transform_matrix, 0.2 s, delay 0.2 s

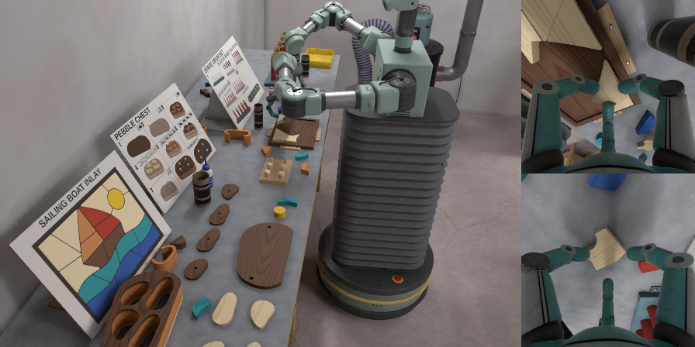R 444 -275 44, 0 0 -100, 80 -60 0, 57, tips 0 -36 138, 32 18 138, -32 18 138. L 464 4 46, 0 1 -100, 100 -8 0, 30, tips 0 24 132, 20 -11 132, -20 -11 132. Base. Camera 347 1820 981, 10 -83 -55, -99 -11 0
right matrix: 0.602 0.799 0.001 0.444 0.799 -0.602 -0.004 -0.275 -0.003 0.004 -1.000 0.044; gripper: 0.057; thumb: 0.000 -0.036 0.138; index: 0.032 0.018 0.138; middle: -0.032 0.018 0.138
left matrix: 0.082 0.997 0.003 0.464 0.997 -0.082 0.012 0.004 0.012 0.002 -1.000 0.046; gripper: 0.030; thumb: 0.000 0.024 0.132; index: 0.020 -0.011 0.132; middle: -0.020 -0.011 0.132
base: 0.000 0.000 0.000

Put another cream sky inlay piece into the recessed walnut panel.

right matrix: 0.602 0.799 0.001 0.444 0.799 -0.602 -0.004 -0.276 -0.002 0.003 -1.000 0.044; index: 0.032 0.018 0.139; middle: -0.031 0.019 0.138
left matrix: 0.084 0.996 0.003 0.463 0.996 -0.084 0.005 0.004 0.005 0.002 -1.000 0.043; gripper: 0.027; thumb: 0.000 0.023 0.132; index: 0.019 -0.009 0.131; middle: -0.019 -0.009 0.131
